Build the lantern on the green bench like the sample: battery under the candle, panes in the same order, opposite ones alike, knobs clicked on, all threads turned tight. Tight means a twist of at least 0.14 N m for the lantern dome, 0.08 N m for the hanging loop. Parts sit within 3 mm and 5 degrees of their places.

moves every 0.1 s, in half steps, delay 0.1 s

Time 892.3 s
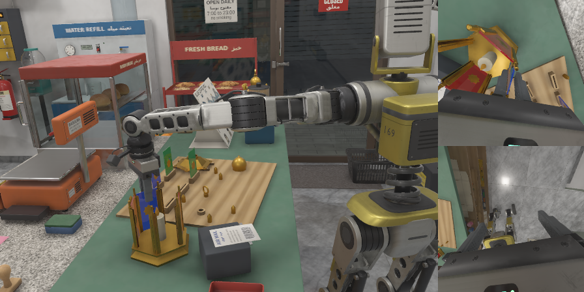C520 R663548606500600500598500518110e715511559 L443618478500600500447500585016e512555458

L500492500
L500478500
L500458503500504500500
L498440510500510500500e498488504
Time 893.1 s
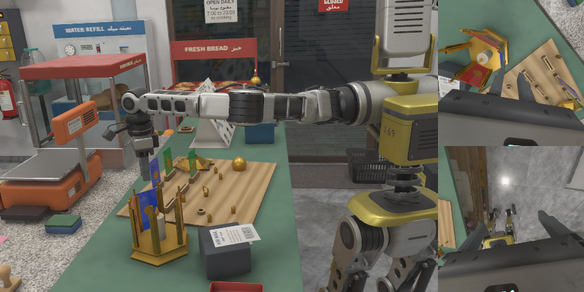C520 R663548606500600500598500518110e715511559 L443604486500600501475499597028e511551460

L492506580500580500500
L494510579501580501500
L494510579501580501500e474522540
L492508580500580500500
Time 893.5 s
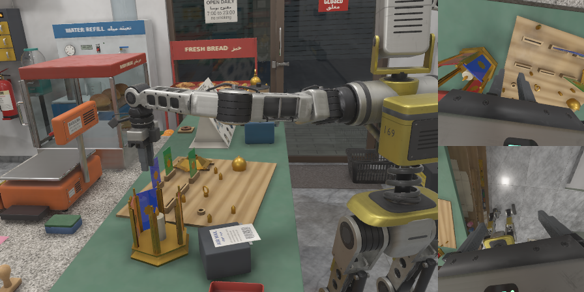C520 R663548606500600500598500518110e715511559 L441605504500600500534500594028e505553469

L492508580500580500500
L494508579500578500500
L494508579500578500500
L492508580500580500500
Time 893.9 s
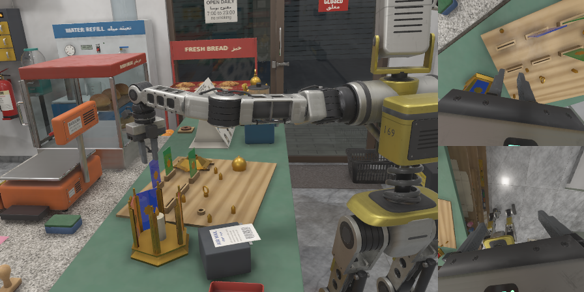C520 R663548606500600500598500518110e715511559 L440607521500600500581500558028e500558480

L492508580500580500500
L494508579501580501500
L494510576501576501500
L494510571499572501500
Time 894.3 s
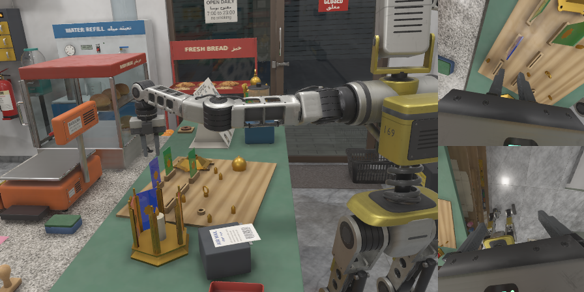C520 R663548606500600500598500518110e715511559 L438609539500600500600500502028e496564495

L496514555499554501500
L499518528500528500500
L498516507
hold
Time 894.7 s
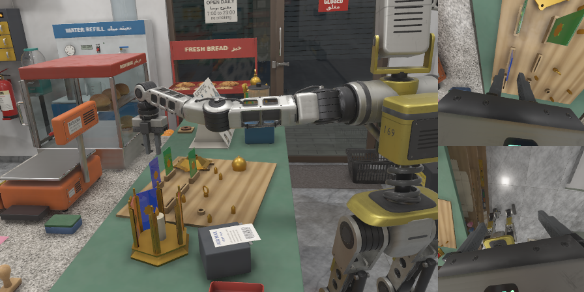C520 R663548606500600500598500518110e715511559 L437612548500600500595499470028e496568508

L500502500501500501500
hold
L499500499500500500500
hold
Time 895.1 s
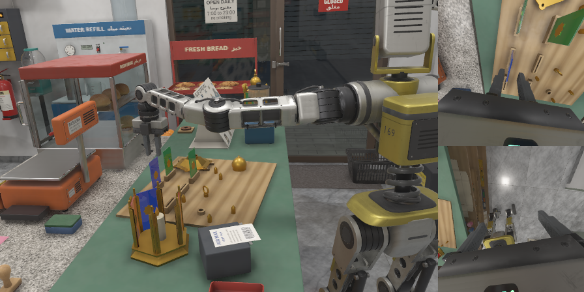C520 R663548606500600500598500518110e715511559 L437613548500600500595500470028e496568507

hold
hold
L500512500
L499524499
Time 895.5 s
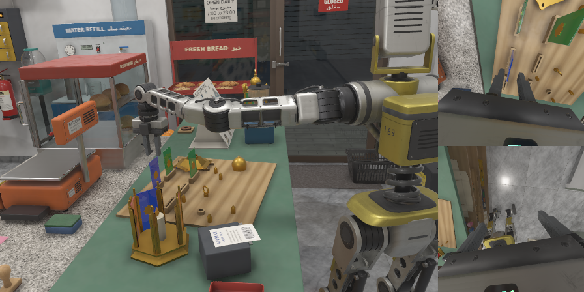C520 R663548606500600500598500518110e715511559 L437613548500600500595500470028e496568507

L499534499
L499538499
L500536500
L500528500
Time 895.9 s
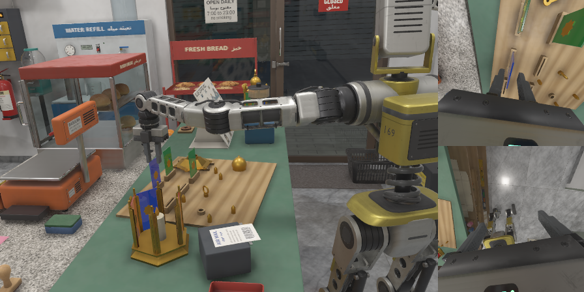C520 R663548606500600500598500518110e715511559 L437620548500600500595500470028e496570506

L500514500
L500504500
L500500500
L500500500500500500472
hold
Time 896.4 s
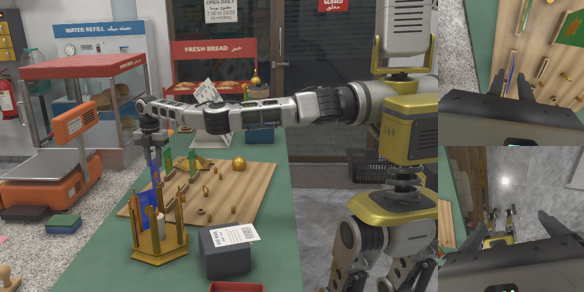C520 R663548606500600500598500518110e715511559 L437623548500600500595500470028e496571506

hold
hold
hold
hold
L500482500
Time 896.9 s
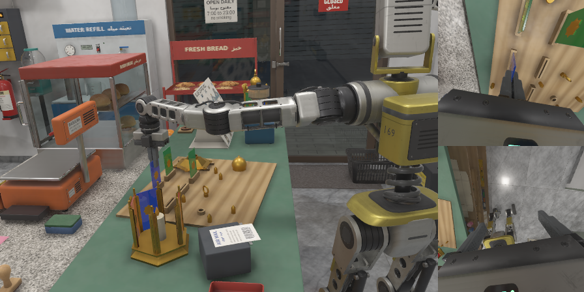C520 R663548606500600500598500518110e715511559 L437623548500600500595500470002e496571506

L501464499500498500500
L505448482500486500500
L507440461500472500500
L514438433500452500500
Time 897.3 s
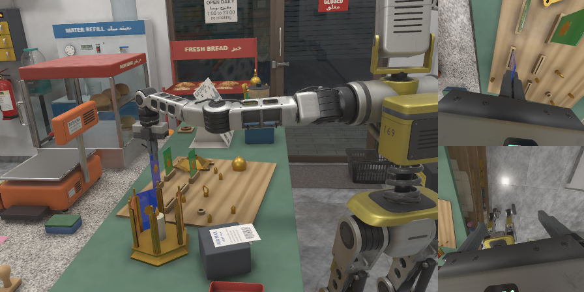C520 R663548606500600500598500518110e715511559 L438615545500600500597500477002e496569504

L521442410500436500500
L524442399500428500500e520454398
L524442399501426499500
L524444399500426497500
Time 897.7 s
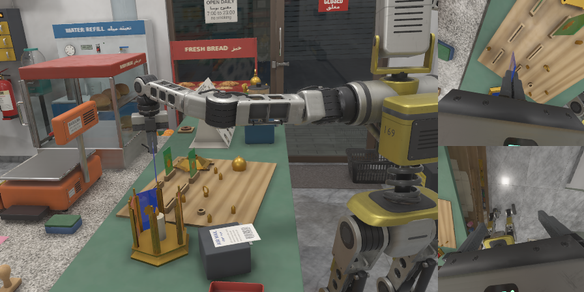C520 R663548606500600500598500518110e715511559 L442602526499600500597501524002e498559485

L524444399500426497500
L524446399500426500500
L524446399499426499500e547448438
L524448399500426497500e551442446
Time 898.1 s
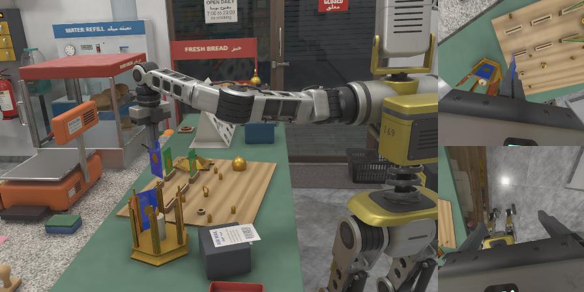C520 R663548606500600500598500518110e715511559 L447590504499600500569500572002e506552468

L523452398500426500500e553446451
L524466393500422500500e557454453
L525480391500420500500e554468456
L525492388500418500500e550486457
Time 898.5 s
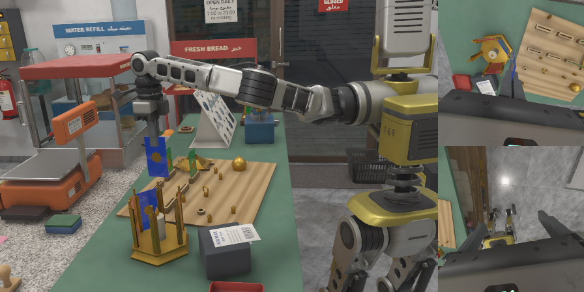C520 R663548606500600500598500518110e715511559 L453581481500600500518500598002e518540457

L525498388499418499500e544494462
L524500393499422499500e541496468
L522504406500432500500
L514510441500456500500
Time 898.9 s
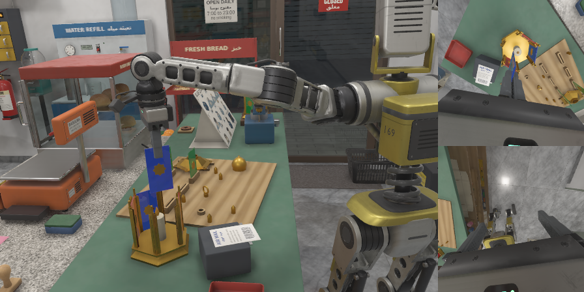C520 R663548606500600500598500518110e715511559 L458580458500600500459500591002e528538448

L505514476499482499500
L500512494497496500500
hold
hold
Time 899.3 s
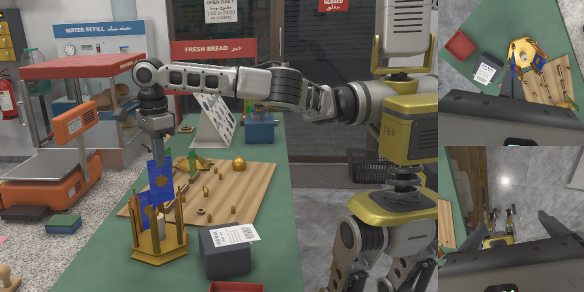C520 R663548606500600500598500518110e715511559 L460583452500600500447500585002e531539446

hold
hold
L503504503501500499500
L504510504
L503512503
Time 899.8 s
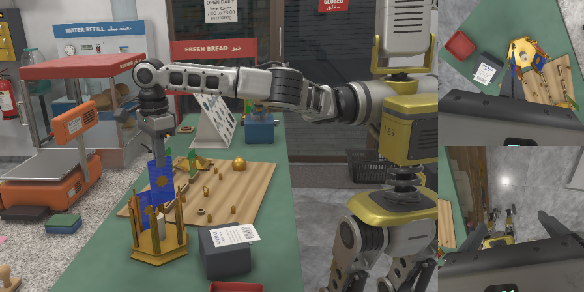C520 R663548606500600500598500518110e715511559 L460583452500600500447500585002e531539446

L500514500
L500516500
L500516500
L500514500
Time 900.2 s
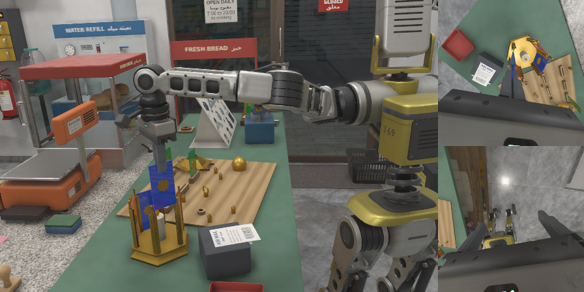C520 R663548606500600500598500518110e715511559 L460587453500600500447500585002e531540445

L500514500
L500514500
L500512500
L501508501
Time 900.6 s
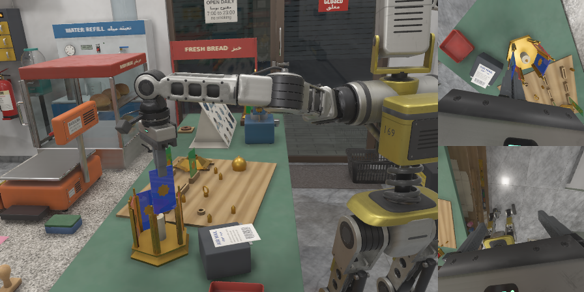C520 R663548606500600500598500518110e715511559 L460590453500600500447500585002e531541444

hold
hold
hold
L500516500
L500534500
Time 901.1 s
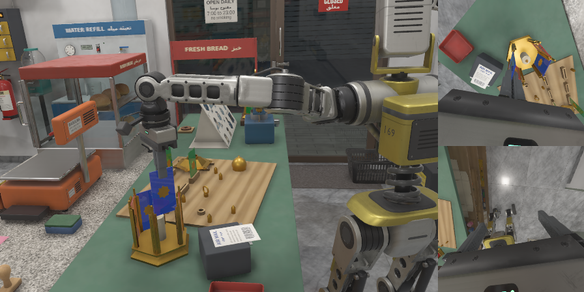C520 R663548606500600500598500518110e715511559 L460590453500600500447500585002e531541444

L500552500
L500564500
L501568501e498532491
L501568501e498536491
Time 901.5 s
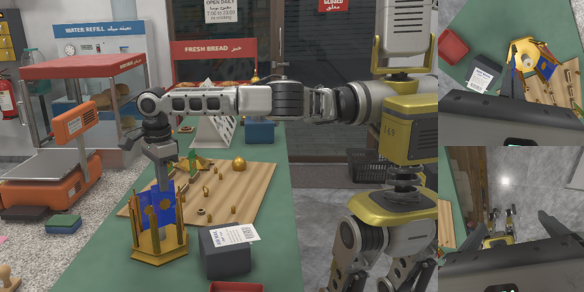C520 R663548606500600500598500518110e715511559 L460601452500600500447500585002e531546443

L500564500
L500556500
L501540501
L501522501
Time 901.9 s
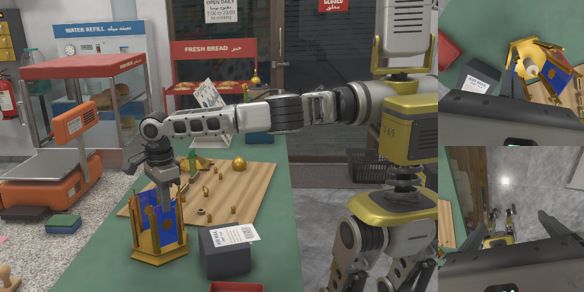C520 R663548606500600500598500518110e715511559 L460615452500600500447500585002e531552441

L501510501
hold
hold
L500500500
L500490500
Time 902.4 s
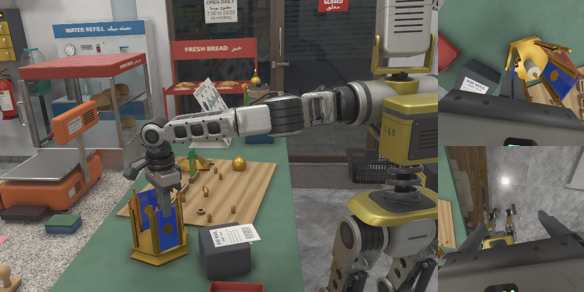C520 R663548606500600500598500518110e715511559 L460617453500600500447500585002e531553441

L500480500
L501472501
L501472501
L500474500
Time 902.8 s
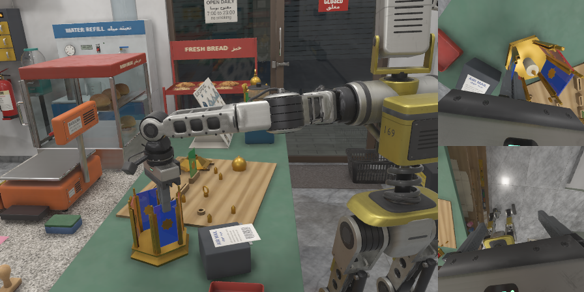C520 R663548606500600500598500518110e715511559 L460612453500600500447500585002e531551442

L500474500
L501472501
L501474501
L500474500
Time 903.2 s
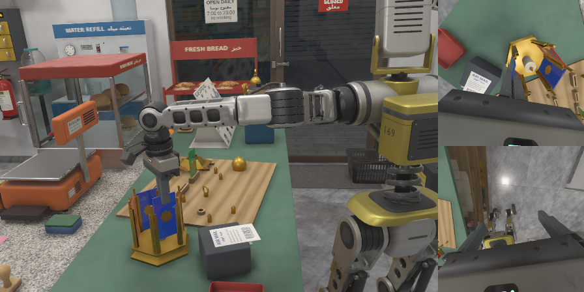C520 R663548606500600500598500518110e715511559 L460607453500600500447500585002e531548442

L500474500e499496501
L500474500e499496501
L500474500e500492503
L500474500e498490504
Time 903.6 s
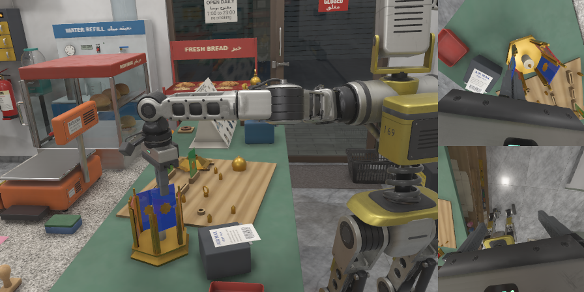C520 R663548606500600500598500518110e715511559 L460601452500600500447500585002e531547442

L500474500
L500474500
L500474500
L500474500
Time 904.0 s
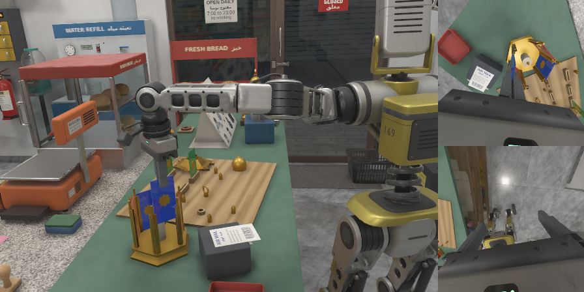C520 R663548606500600500598500518110e715511559 L460595452500600500447500585002e531544443

L500474500
L500474500
L500474500
L500474500
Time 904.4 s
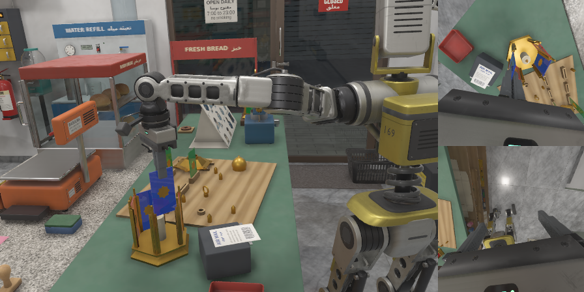C520 R663548606500600500598500518110e715511559 L460590453500600500447500585002e531542444

L500474500
L500474500
L500476500
L499480501
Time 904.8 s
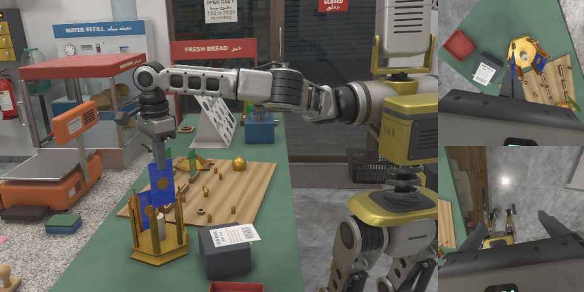C520 R663548606500600500598500518110e715511559 L460584452500600500447500585002e531539445

L500488500
hold
hold
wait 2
L500506500
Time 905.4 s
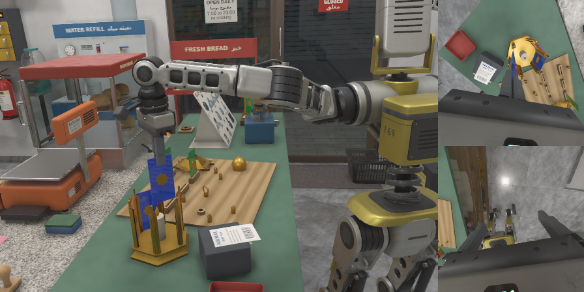C520 R663548606500600500598500518110e715511559 L460582453500600500447500585002e531538446

L501512501499498501500
L501516501
L501516499
L500516500
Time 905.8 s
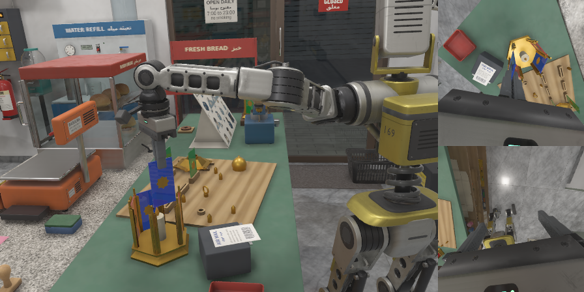C520 R663548606500600500598500518110e715511559 L460585453500600500446500584002e531539446

L500516500
L500516500
L500516500
L500516500
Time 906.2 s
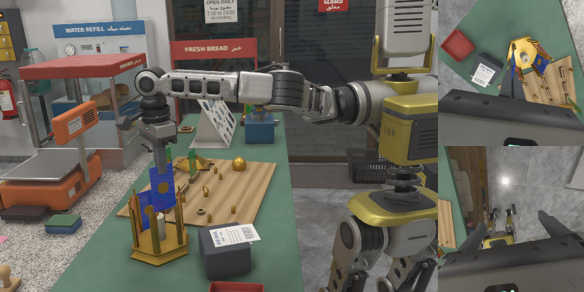C520 R663548606500600500598500518110e715511559 L460588453500600500446500584002e532540445

L500514500
L500508500e499512496
hold
hold
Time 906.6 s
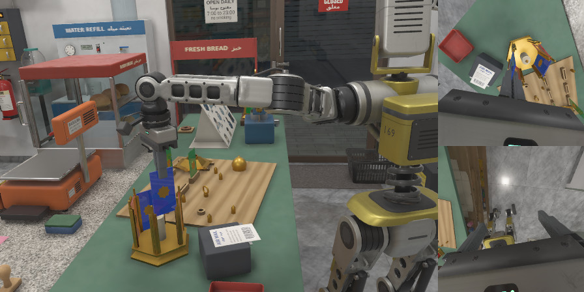C520 R663548606500600500598500518110e715511559 L460590453500600500446500584002e532542444

L500516500
L500534500
L500552500
L500564500
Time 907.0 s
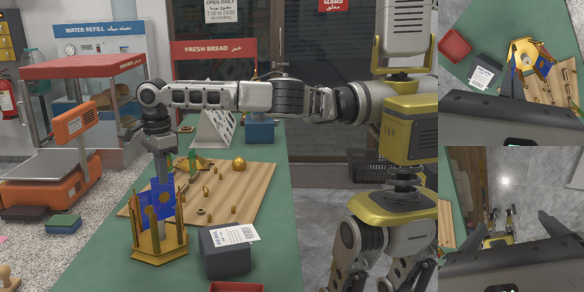C520 R663548606500600500598500518110e715511559 L460595453500600500446500584002e532544443

L500568500
L500568500
L500564500
L500556500
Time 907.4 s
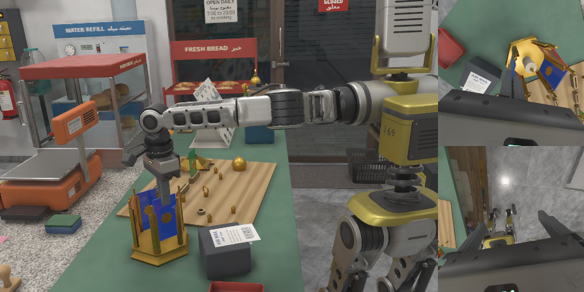C520 R663548606500600500598500518110e715511559 L460610453500600500446500584002e531549442

L500540500
L501522501e500514497
L501510501e500512497
hold
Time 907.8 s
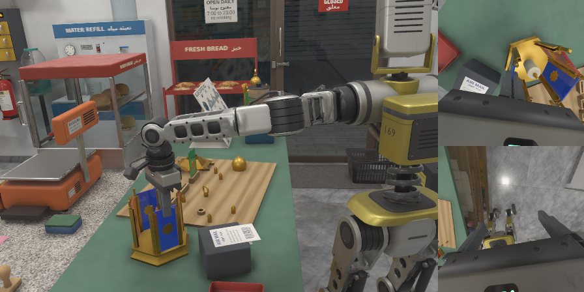C520 R663548606499600500598501518110e715511559 L460617452500600500446500584002e531553441

hold
L500502500
L500492500
L501482501
L501472501
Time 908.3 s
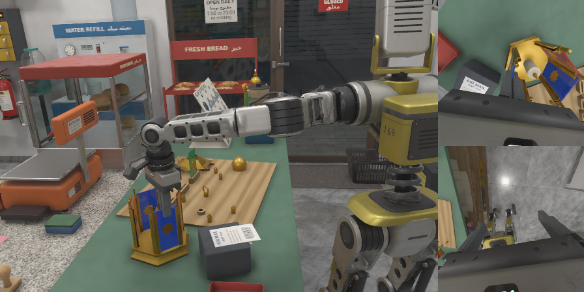C520 R663548606500600500598500518110e715511559 L460616453500600500446500584002e531553441

L500472500
L500472500
L500474500
L500474500
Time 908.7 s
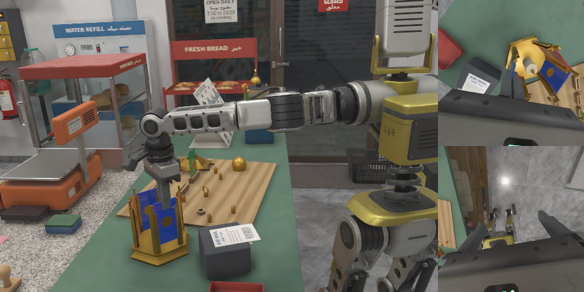C520 R663548606500600500598500518110e715511559 L460611453500600500446500584002e531550442

L500474500
L500472500
L500474500
L500474500
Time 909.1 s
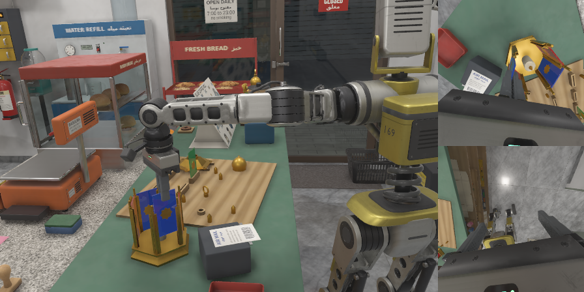C520 R663548606500600500598500518110e715511559 L460606453500600500446500584002e532547442

L500474500
L500474500
L500474500
L500474500
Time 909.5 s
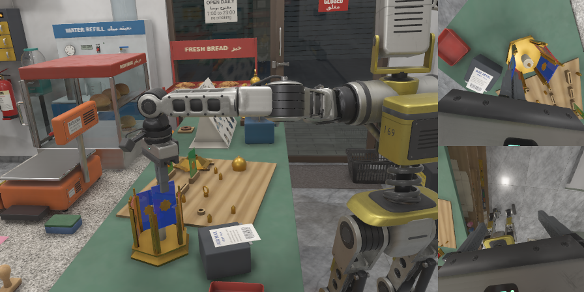C520 R663548606500600500598500518110e715511559 L460599453500600500446500584002e532545443

L500474500
L500474500
L500474500e500496503
L501474501
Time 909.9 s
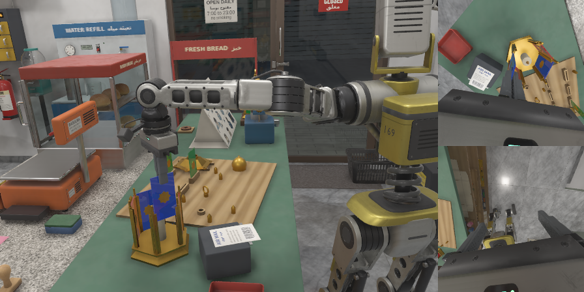C520 R663548606500600500598500518110e715511559 L460594453500600500446500584002e532542444

L500476500
L500474500
L500474500
L500474500
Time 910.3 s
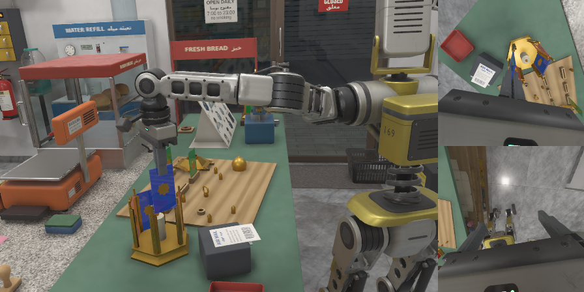C520 R663548606500600500598500518110e715511559 L460588453500600500446500584002e532541445

L500476500
L499480501
L500488500
hold
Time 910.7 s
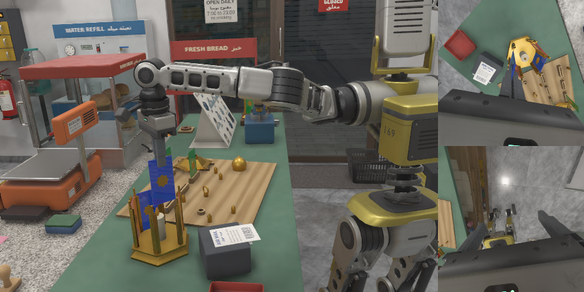C520 R663548606500600500598500518110e715511559 L460582453500600500446500584002e531538446

L500500500
hold
hold
L500506500
L500512500
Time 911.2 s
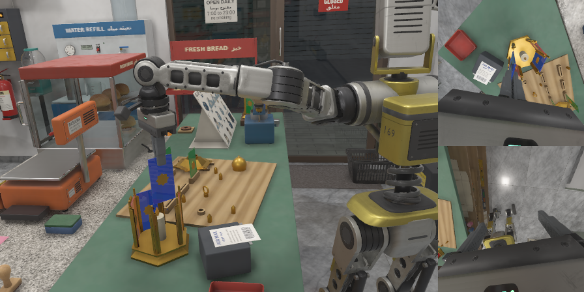C520 R663548606500600500598500518110e715511559 L460582453500600500446500584002e531538446

L501516499
L501516499
L500516500
L500516500
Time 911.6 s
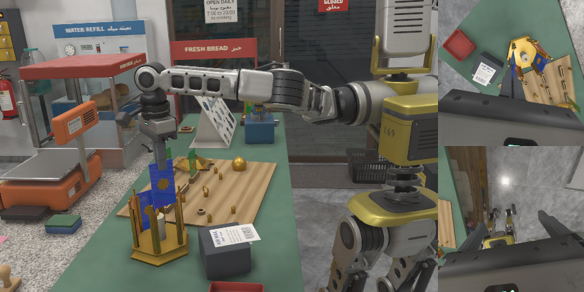C520 R663548606500600500598500518110e715511559 L460585453500600500446500584002e532539445

L500516500
L500516500
L500514500
L500512500
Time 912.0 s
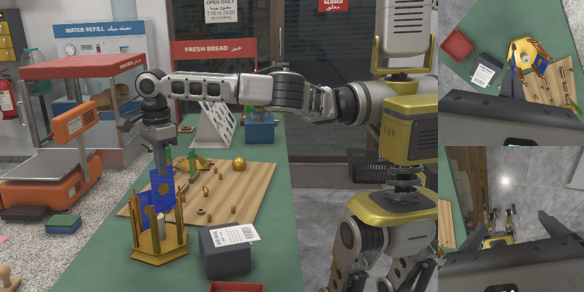C520 R663548606500600500598500518110e715511559 L460589453500600500446500584002e532541444

L500508500
hold
hold
hold
L500516500
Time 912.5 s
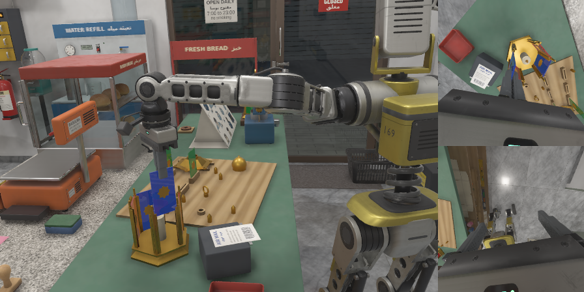C520 R663548606500600500598500518110e715511559 L460590453500600500446500584002e532541444

L500534500
L500552500e500528489
L500564500
L500570500
